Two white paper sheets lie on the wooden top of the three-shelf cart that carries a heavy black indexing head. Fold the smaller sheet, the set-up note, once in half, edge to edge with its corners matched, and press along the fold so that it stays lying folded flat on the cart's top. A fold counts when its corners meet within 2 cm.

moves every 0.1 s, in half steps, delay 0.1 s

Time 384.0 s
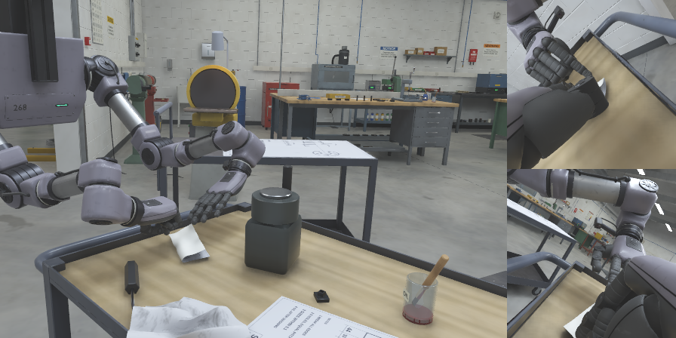C514 R449599493524587543559452565000t521544580i520547624m505543575r489540566l473538560e360574500 L481600516507598481566510575042t555408568i530357597m505347602r480355597l456378585e426567577

R507518513
R503520506 L503500500t499500500
R500518500
R499512499
R500506500
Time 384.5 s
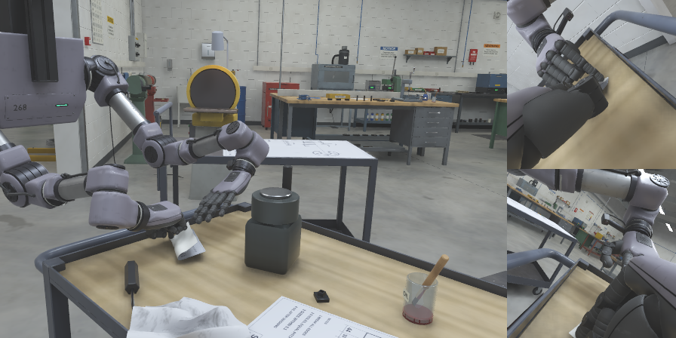C514 R450603496524587543559452565000t521545580i520547625m505543575r489540566l473538560e360574502 L483600517507598481566510575042t555408568i530357597m505347602r480355597l456378585e427566577

R500504500 Lt501500500
R502504496 Lt502500500
R503504492
R505502487 Lt499500500
R505502487
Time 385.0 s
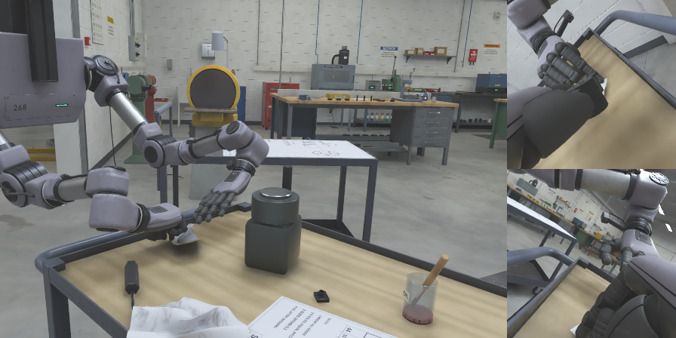C514 R451604495524587543559452565000t521545580i520548625m505543575r489540566l473538560e361573501 L483600517507598481566510575042t556408568i530357597m505347602r480355597l456378585e427566577

R505502487i500498499
R503502489
Ri500497499 Lt501500500
R500502497 Lt502500500
Ri500497499
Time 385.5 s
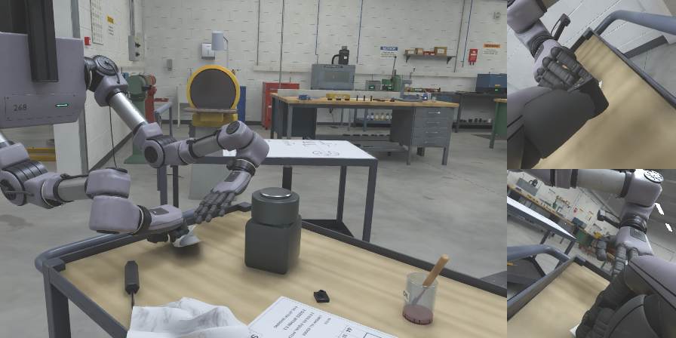C514 R452604492524587543559452565000t521545580i520548625m505543575r489540566l473538560e362572498 L483600517507598481566510575042t555408568i530357597m505347602r480355597l456378585e427566577

Ri500498499 Lt499501499
hold
Ri500498499
R500498500i500497499
R500494500 Lt501500501
R500492500 Lt502499501
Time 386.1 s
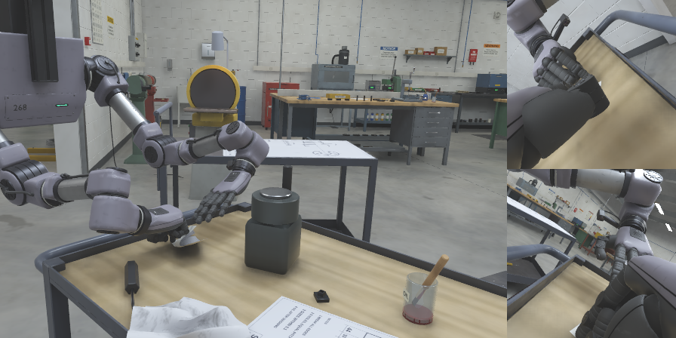C514 R452603492524587543559452565000t521544580i520546624m505543575r489540566l473538560e362572498 L483600517507598481566510575043t554409567i530357597m505347602r480355597l456378585e427566577

R497490497i500501500
R494488497i500502501 Lt499500500
R492486494
R488486490
R485488487
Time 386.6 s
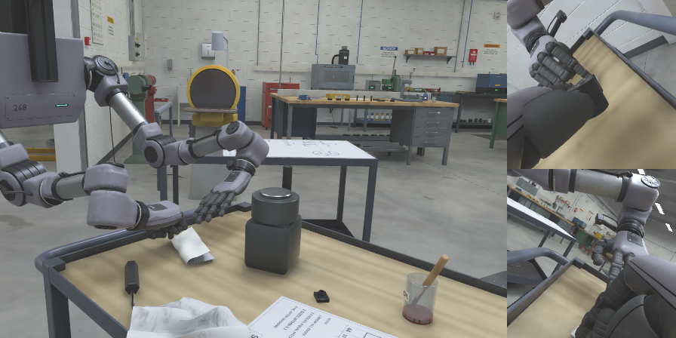C514 R451600492524587543559452565000t521544580i520547624m505543575r489540566l473538560e361572498 L483600517507598481566510575042t555409568i530357597m505347602r480355597l456378585e427566577

R483494485 Lt501500500
R486498488 Lt502499500
hold
Lt499500500
hold
